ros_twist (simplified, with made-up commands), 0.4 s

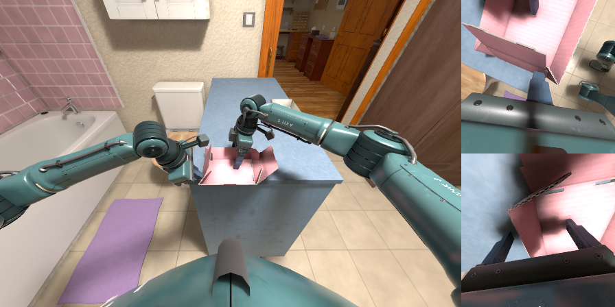R 558 -18 878, 5 23 -97, -100 -5 -6, 99. L 441 103 901, 31 -30 -90, -95 -16 -27, 0. Base. Head 0 42. Camera 111 0 1289, 74 0 -67, 0 -100 0

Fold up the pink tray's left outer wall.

right_twist: {linear: {x: 0.000, y: 0.000, z: 0.000}, angular: {x: 0.00, y: 0.00, z: 0.00}}
right_gripper: {position: 0.100}
left_twist: {linear: {x: 0.011, y: -0.019, z: -0.002}, angular: {x: 0.01, y: 0.04, z: -0.01}}
left_gripper: {position: 0.000}
cmd_vel: {linear: {x: 0.000, y: 0.000}, angular: {z: 0.000}}
head: {pan: 0.00, tilt: 0.00}
